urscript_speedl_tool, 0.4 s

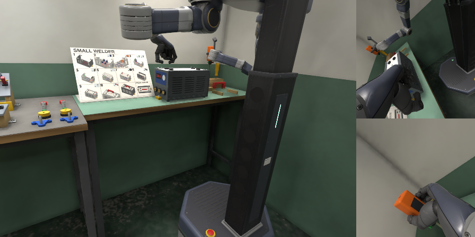R 255 19 1581, -40 5 91, 91 -3 41, 36, tips 14 18 124, 20 69 126, 4 69 125, -12 69 121, -28 68 109. L -57 73 974, 0 100 0, -83 0 -55, 16, tips 17 -25 106, 17 -69 107, 7 -43 74, -10 -41 66, -21 -39 60. Base. Camera 1104, 2 34 94, 100 -5 0

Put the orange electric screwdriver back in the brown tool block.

speedl(in_tool([-0.028, 0.000, 0.003, 0.00, 0.00, 0.00]), a=5) # right
rq_move(199) # right
set_thumb([0.000, 0.000, 0.000]) # right
set_index([0.000, 0.000, 0.000]) # right
set_middle([0.000, 0.000, 0.000]) # right
set_ring([0.000, 0.000, 0.000]) # right
set_little([0.000, 0.000, 0.000]) # right
speedl(in_tool([0.000, 0.000, 0.000, 0.00, 0.00, 0.00]), a=5) # left
rq_move(212) # left
set_thumb([0.000, 0.000, 0.000]) # left
set_index([0.000, 0.000, 0.000]) # left
set_middle([0.000, 0.000, 0.000]) # left
set_ring([0.000, 0.000, 0.000]) # left
set_little([0.000, 0.000, 0.000]) # left
set_base([0.000, 0.000, 0.000])
